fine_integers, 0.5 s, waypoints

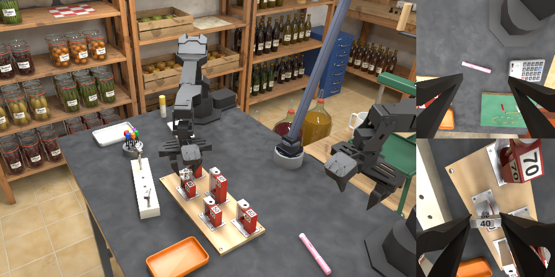R 386 -65 87, 2 4 -100, -92 38 0, 39. L 210 356 211, 0 0 -100, 6 100 0, 66. Camera 807 614 733, -50 -67 -55, -81 59 1
38554,-6456,8674,-17263,25797,328,3935,21011,35615,21106,-950,-31359,63,6600

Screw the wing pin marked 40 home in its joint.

38576,-6466,8672,-12774,28247,203,3503,21023,35603,21097,-952,-31363,60,6600
